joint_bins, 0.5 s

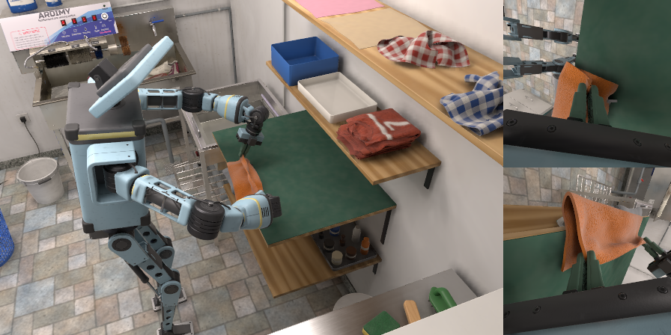R joints 90 52 -110 83 -32 47 152, 481 -216 924, 1 77 -63, -38 59 71, 3. L joints 86 7 -84 46 -86 103 -49, 500 87 950, -43 0 -90, 90 -1 -43, 5. Torso joints 509. Base. Camera 157 -1357 2092, 20 75 -64, 95 -30 -5

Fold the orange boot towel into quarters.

128 125 126 122 131 130 136 0 128 123 127 117 126 127 122 15 128 128 128 128
